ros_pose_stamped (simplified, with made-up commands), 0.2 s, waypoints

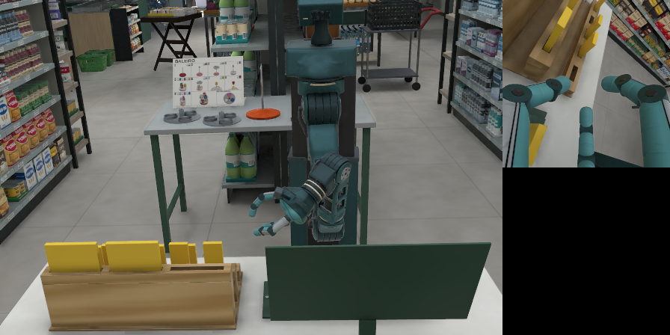R 389 -144 1043, -7 -84 -54, -98 -4 19, 44, tips 0 -31 153, 26 15 153, -26 15 153. Base. Camera 1604 69 1696, -91 -17 -37, -16 99 -5
pose: {position: {x: 0.3891, y: -0.1441, z: 1.0434}, orientation: {x: 0.665, y: -0.574, z: 0.279, w: 0.388}}
gripper: {position: 0.0435}
thumb: {thumb_x: 0.0000, thumb_y: -0.0305, thumb_z: 0.1527}
index: {index_x: 0.0261, index_y: 0.0150, index_z: 0.1528}
middle: {middle_x: -0.0256, middle_y: 0.0148, middle_z: 0.1525}
base: {forward: 0.0000, left: 0.0000, turn_left: 0.000}

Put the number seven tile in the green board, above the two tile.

pose: {position: {x: 0.3903, y: -0.1979, z: 1.0481}, orientation: {x: 0.673, y: -0.573, z: 0.271, w: 0.380}}
gripper: {position: 0.0438}
index: {index_x: 0.0264, index_y: 0.0151, index_z: 0.1529}
middle: {middle_x: -0.0254, middle_y: 0.0149, middle_z: 0.1521}
base: {forward: -0.0001, left: 0.0000, turn_left: 0.000}
